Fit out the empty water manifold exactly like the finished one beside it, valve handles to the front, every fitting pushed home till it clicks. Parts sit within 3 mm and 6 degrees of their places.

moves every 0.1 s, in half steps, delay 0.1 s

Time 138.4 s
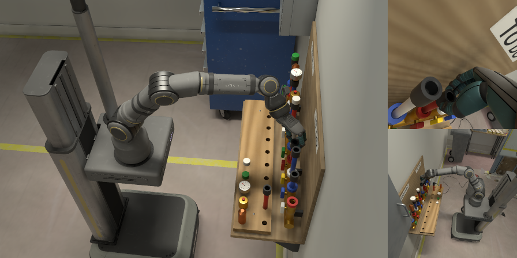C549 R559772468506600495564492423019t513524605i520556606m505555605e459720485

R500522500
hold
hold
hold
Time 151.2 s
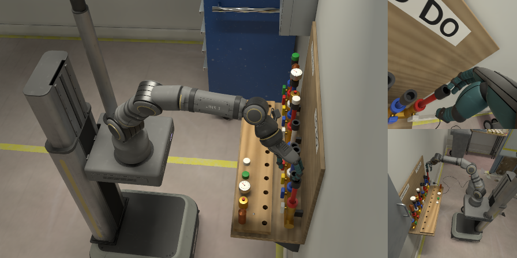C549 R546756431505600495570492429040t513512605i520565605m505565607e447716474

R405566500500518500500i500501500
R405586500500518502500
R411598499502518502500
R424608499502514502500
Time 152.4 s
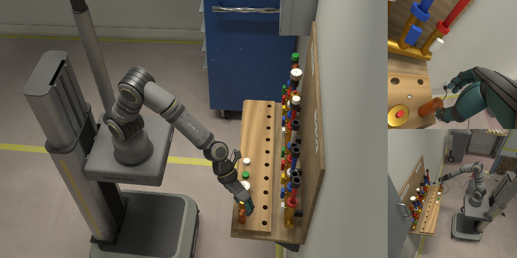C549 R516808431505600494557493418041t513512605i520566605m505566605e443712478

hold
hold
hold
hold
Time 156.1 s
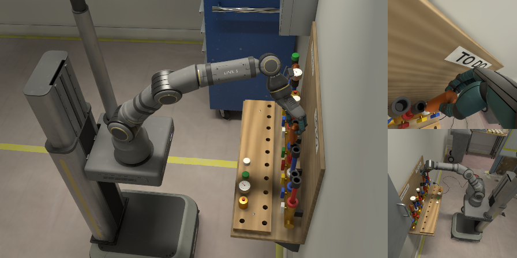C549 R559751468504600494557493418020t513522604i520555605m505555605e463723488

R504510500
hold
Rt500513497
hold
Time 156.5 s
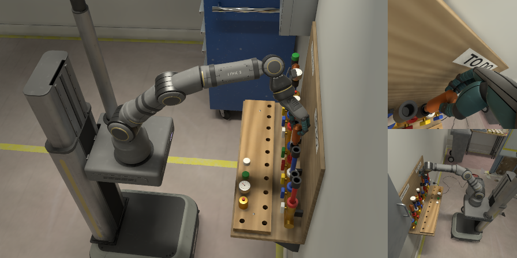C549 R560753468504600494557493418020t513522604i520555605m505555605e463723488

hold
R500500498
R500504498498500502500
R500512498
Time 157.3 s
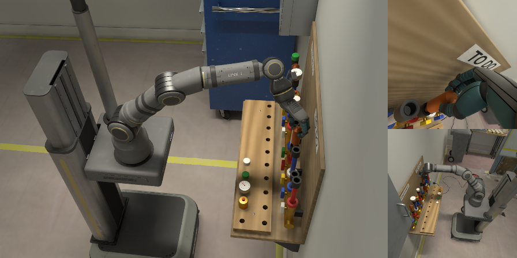C549 R560757468504600493557492418020t513522605i520554605m505555605e463723487

R500524498
R500516500
hold
hold
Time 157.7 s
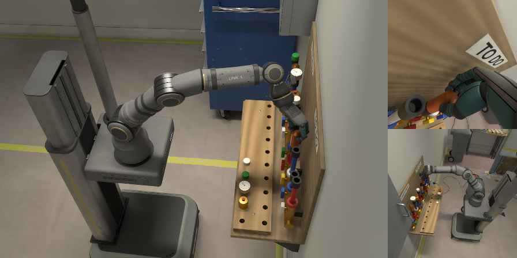C549 R560760468504600493557492418020t513522605i520554605m505555605e463723486

hold
R500502498t500507498i499497499m500496499
R500500498t501500500i500500501m500499500
Rt500499500i500501500m500501500
R500494500t500499500i500502500m500502500
R500480500t500498500m500502500
R500462500t500497500i500503500m500503500
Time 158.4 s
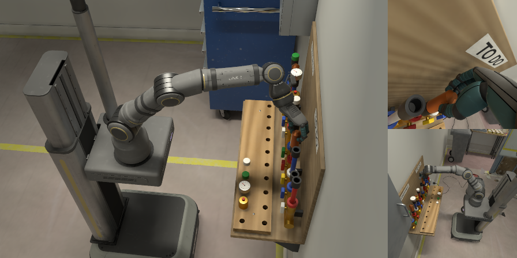C549 R560760468504600493557492418024t513520605i520556605m505557605e463723486

R495454505t500492500i500508500m500508500
R490458513502500498500t500494500i500508500
R483472522
R479486526
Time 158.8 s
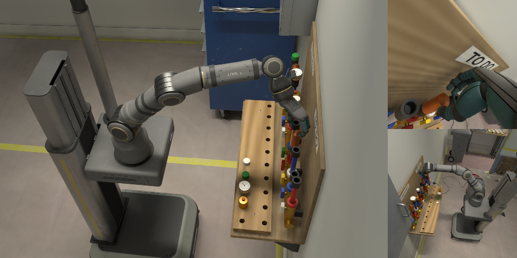C549 R559753469504600494557492418037t513514605i520564605m505564606e462722487

R481500522
R488512515
R495522507
R498528502
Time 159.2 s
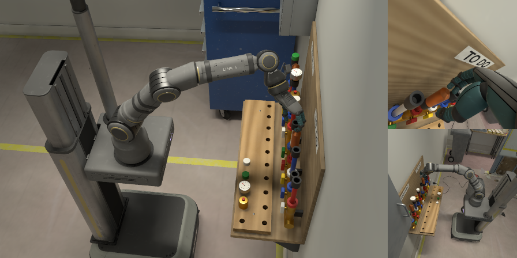C549 R556753473504600494557493418039t513513605i520565605m505565606e459719488

R498530500
R500538500
R500538500m501501501
R502538500i500500501
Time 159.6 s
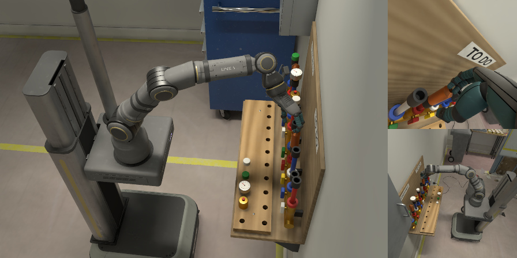C549 R556755473507599492557490418040t513513605i520566605m505566604e458718488

hold
hold
R502524498
R504514497i499498501m500499502
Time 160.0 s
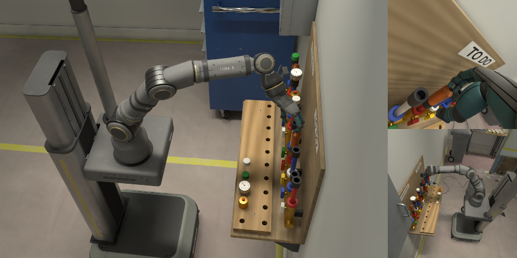C549 R556755474508599491557488418041t513513605i521567605m506567604e458718489

R504504497
R502492496
R498478500i499499500m500500502
R489468505
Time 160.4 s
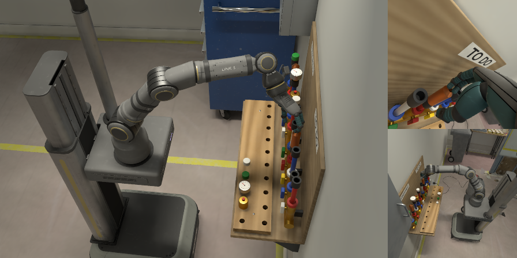C549 R556754473505600493557491418040t513513605i520566606m506566606e459719489

R468482518i500500499m500500499
R444512531
R424546541i500501500
R416572544
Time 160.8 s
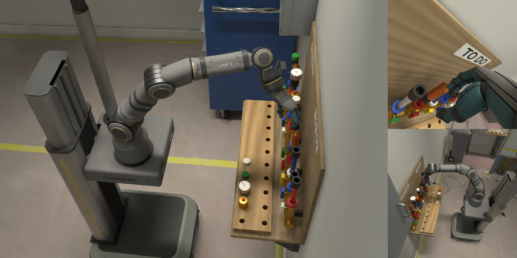C549 R550753477505600494557492418040t513513605i520565605m506566605e451713490

R418592544
R423604539
R433614534
R442620531
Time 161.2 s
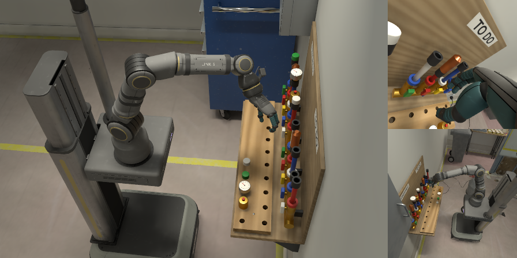C549 R536769485505600494557492418040t513513605i520566606m506566605e440708494

R452626526
R461630521e523508493
R470632514
R476634511
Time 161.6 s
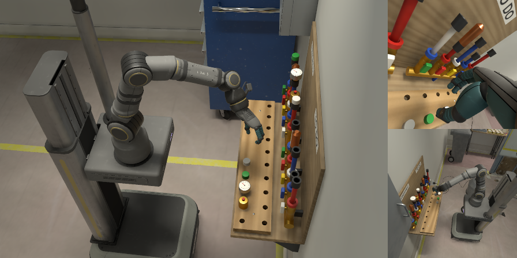C549 R527791490505600494557492418040t513513605i520566606m506566605e443709494

R485630510
R489624507
R494602501
R496576500
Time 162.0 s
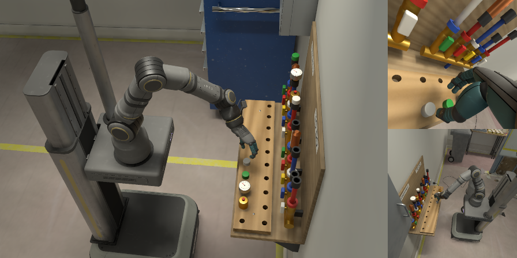C549 R525814491504600494557493418040t513513605i520566606m506566605e454715493

R498542500
hold
hold
hold
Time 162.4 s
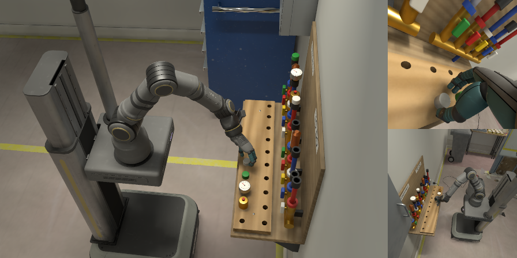C549 R524821491504600494557493418040t513513605i520566606m506566605e458718493

R502508498t500503500i500497500m500497500
R502518500t500505500i500495500m500495500
R502520500t500505500i500494500m500495500
R500514500t500505500i500494500m500495500
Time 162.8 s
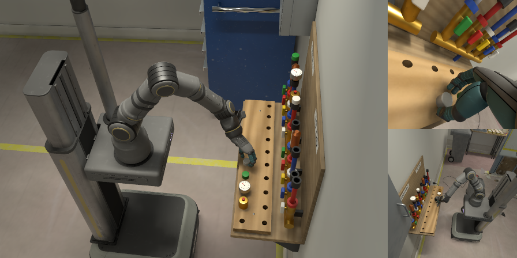C549 R525824491504600494557493418032t513516605i520562606m506562605e459719493

R500506498t500504500i500494500m500495500
Rt500504500i500494500m500495500
Rt500504500i500494500m500495500
Rt500505500i500494500m500495500
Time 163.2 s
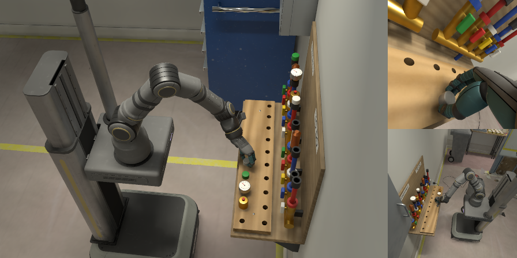C549 R525824491505600494557493418023t513520605i520555606m506556605e460719493

Rt500501500i500498500m500499500
Rt500506499i500497499m500498499
Rt501512497i499495498m499496498
R500498500t501516495i499493497m499494497
R500480500t501515496
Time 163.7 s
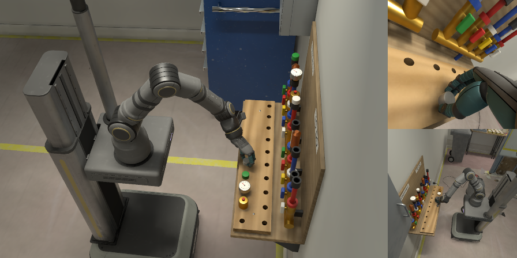C549 R525824491504600494557493418020t513521605i520554606m505555605e460719493

R500460498t501515496i499491498m500493498
R506434487
R511416473
R520400454
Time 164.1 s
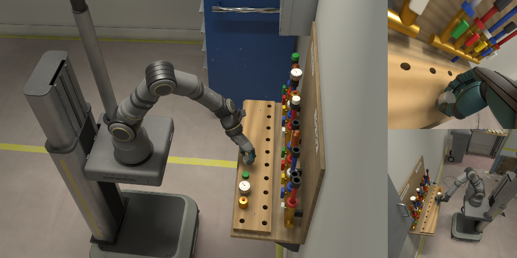C549 R525817490505600494557493418019t513522605i520553606m505555605e454715493

R528394437
R533394426
R536396418
R537398416
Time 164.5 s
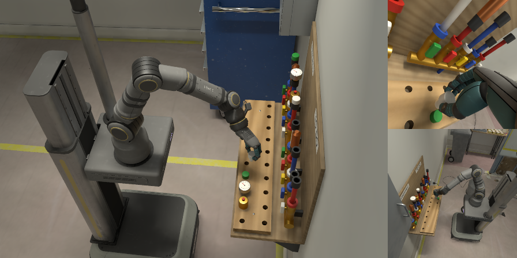C549 R530799480504600494557493418019t513522605i520553606m505555605e445711491

R539398414
R539398412500500500500e493502475
R539400412
R539402410
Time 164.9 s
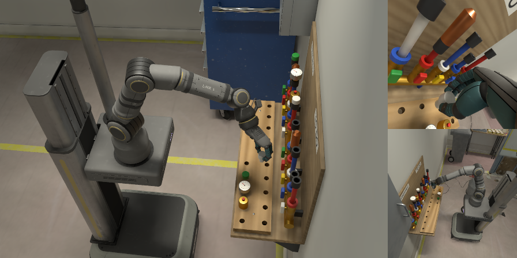C549 R537781465504600494557493418019t513522605i520553606m505555605e443711487

R539404410
R539406410
R542406408
R544408407
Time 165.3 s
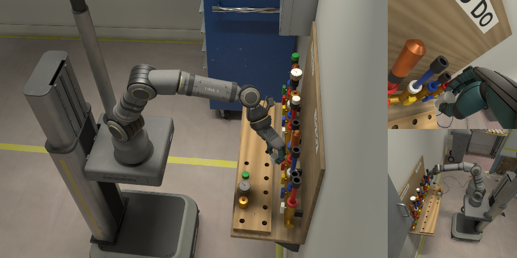C549 R544763449504600495557493418019t513522605i520553606m505555605e448714481

R544414405
R542430408
R536452418
R526486441
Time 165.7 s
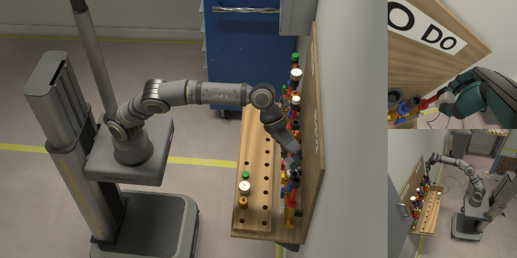C549 R551749433504600495557494418019t513522605i520553606m505555605e460725474

R517512464
R506516483
R503510492
hold
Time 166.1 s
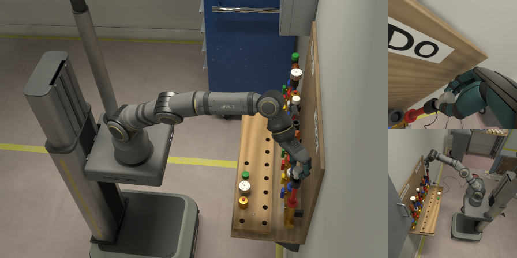C549 R554751426504600495557493418019t513522605i520553606m505555605e464729473

hold
hold
R500500498
R502504498502500500500
R502510498
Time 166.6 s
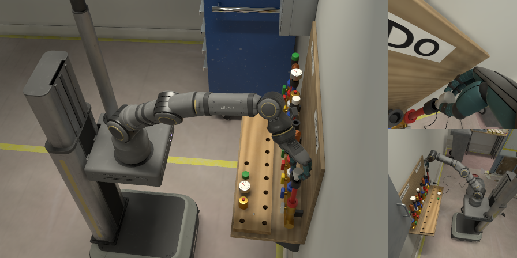C549 R554751426504600494557493418019t513522605i520553606m505555605e464729473

R502518500
R500524500
R498526500
R498526500
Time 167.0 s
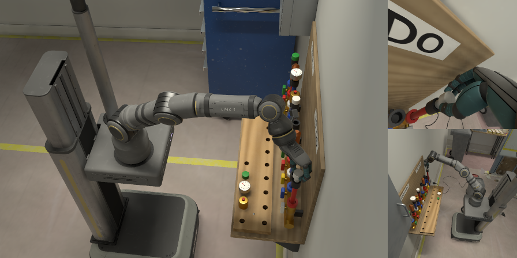C549 R554754426504600495557494418019t513522605i520553606m505555605e463728472

R500524500
R500516498
R500508498
hold
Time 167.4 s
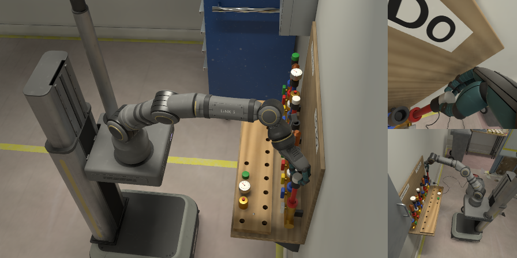C549 R554758426504600495557494418019t513522605i520553606m505555605e462727472

hold
Rt500507499i499496499m500496499
R500500498t500501500i500499500m500499500
Rt500499500i500501500m500501500
R500496500t500499500i500502500m500502500
R500488500t500499500i500503500m500503500
R500478502t500498500i500503500m500503500
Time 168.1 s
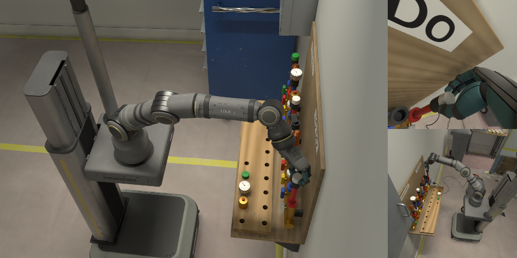C549 R554757426504600495557494418024t513519605i520555606m505557606e462728472

R495470505t500492499i500510499m500508499
R490470513498500500500i500510499m500508499
R483478522t500495500m500506500
R478490530t500499500
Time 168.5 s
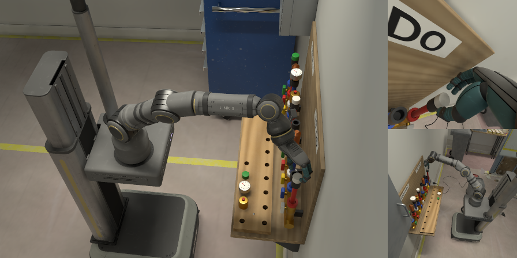C549 R553752428504600494557493418040t513513604i520565605m505565605e461726473

R481502524
R486512516
R493522507e484488496
R498528504i500499500
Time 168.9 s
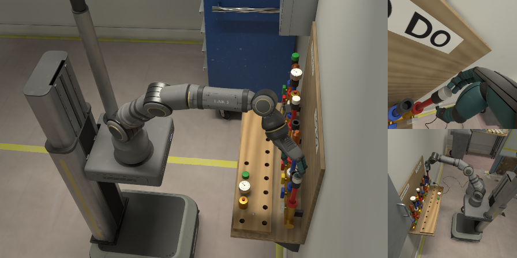C549 R550754432504600494557493418040t513513604i520566605m505566605e456721475

R498532500
R500538502
R500538500i499499500
hold
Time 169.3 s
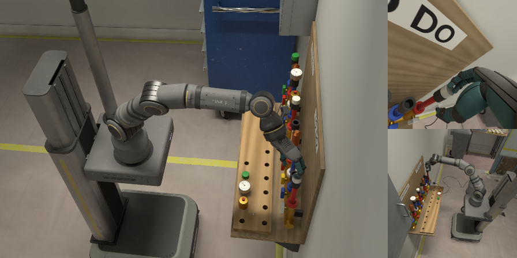C549 R550755432507599492557489418041t513513604i521567605m505567604e454720475

hold
R502534498i499497501m500499502
hold
R502532498t500497500i499500501m500502502
R502524498
R502514496m500503502
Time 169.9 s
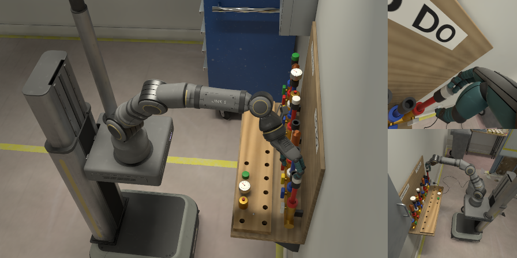C549 R550755432507599491557489418043t513511604i520568605m505567604e454720475

R502504496
R502494496i499500500
R498478498i499501500m501504502
R492468501i500501500
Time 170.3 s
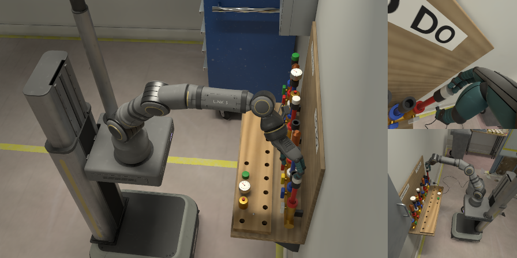C549 R550754432505600494557492418045t513510604i519568606m505569606e455721475

R470480512m500500499
R449506524
R428540531
R415564536
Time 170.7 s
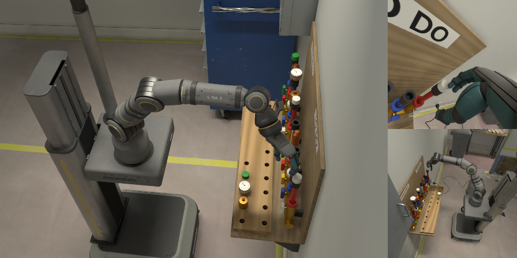C549 R543754435505600494557492418046t513510604i520568606m505569605e447715478

R413586535
R419598534
R430608530
R440614527
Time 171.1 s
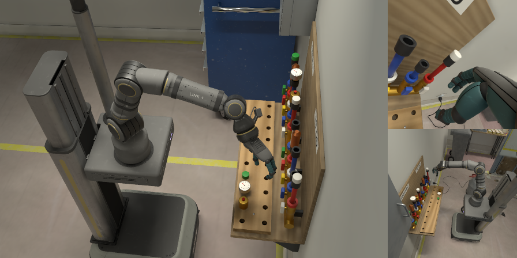C549 R528770441505600494557492418046t513510604i520568606m505569605e436708486

R449620522
R457624519
R468626514
R476626511
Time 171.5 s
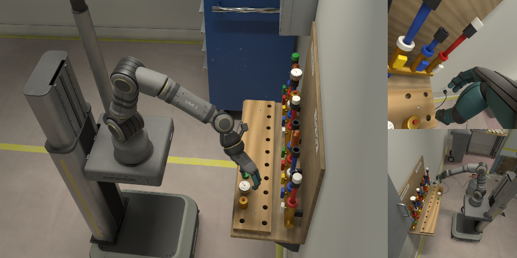C549 R520791445504600494557492418046t513510604i520568606m505569605e436708487

R483624508e547522466
R489618507e551528462
R494596503
R500570502
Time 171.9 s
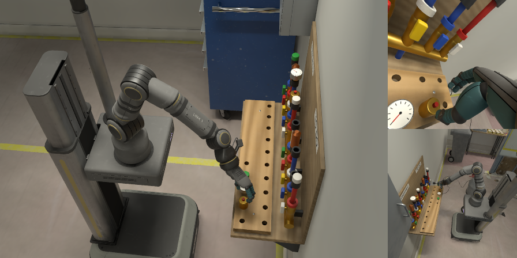C549 R518812446504600494557493418046t513510604i520568606m505569605e444712481

R500540500
hold
hold
hold
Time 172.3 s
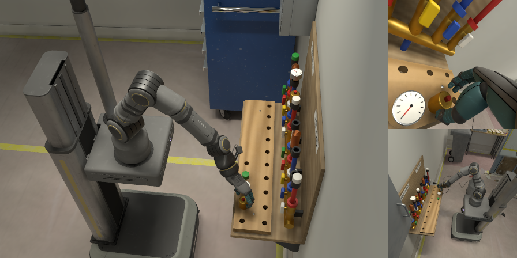C549 R518817446504600494557493418046t513510604i520568606m505569605e447714479

R500508500t500503500i500497500m500497500
R500518500t500505500i500495500m500495500
R500520500t500505500m500495500
R500514498t500505500i500494500m500495500
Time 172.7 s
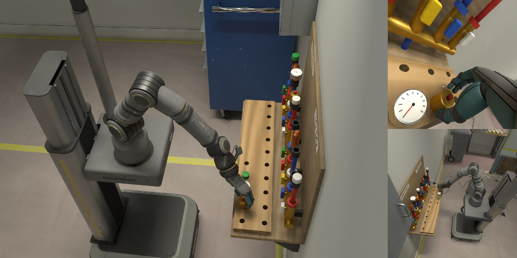C549 R518819446504600494557493418038t513514604i520564606m505565605e448715479

Rt500504500i500494500m500495500
Rt500504500i500494500m500495500
Rt500504500m500495500
Rt500499500i500500499m500495500
Rt500502499i500497499m500499499
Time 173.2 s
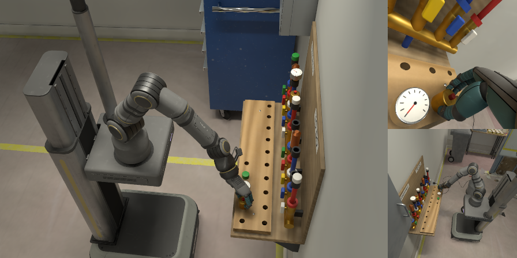C549 R518820446504600494557493418030t513516605i520559605m505559606e449715478

Rt500508499i500494499m500497499
Rt501513498i500493499m500496498
R502498500t501510498i500495499m500496499
R502482500t501510498i499494499m500495499
R502460500t501510498
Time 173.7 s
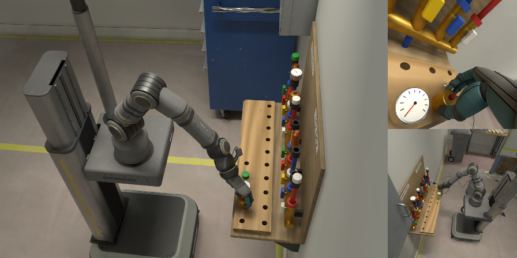C549 R518820446504600494557493418028t513518604i520558605m505559605e449715478

R500434498t501511498
R502414498i499493498m500495498
R510394499t501513497
R521380497t501514497i499492498m500494498
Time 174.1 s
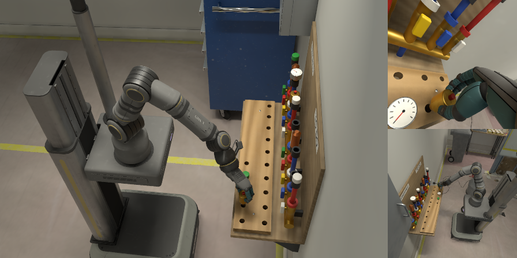C549 R518806446504600494557493418027t513518604i520557605m505558605e441710483

R533374496
R541376493
R553380493
R564386490
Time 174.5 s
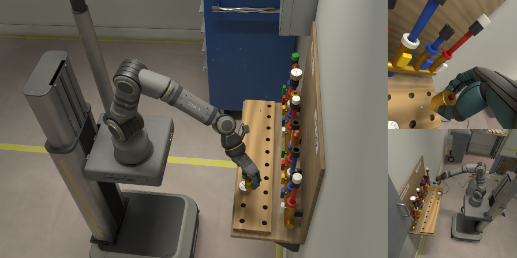C549 R525784445504600494557493418027t513518604i520557605m506558605e436708486

R574392489
R582400488
R591406485
R596414486e578548457
